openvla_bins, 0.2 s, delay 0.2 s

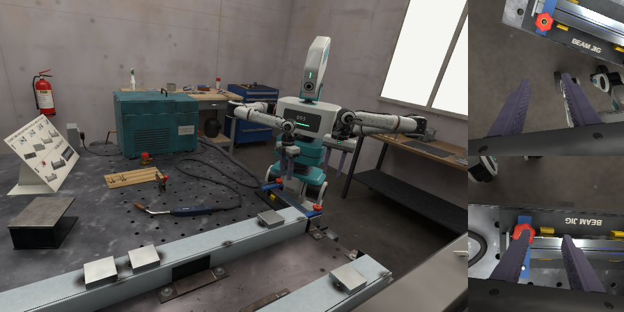R 263 99 1339, 0 94 35, 46 31 -84, 48. L 442 74 1193, -9 92 38, -85 -27 45, 48. Base. Camera 719, 10 -92 -39

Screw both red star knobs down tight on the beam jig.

123 123 134 133 89 119 96 128 128 128 128 128 128 95 128 128 128
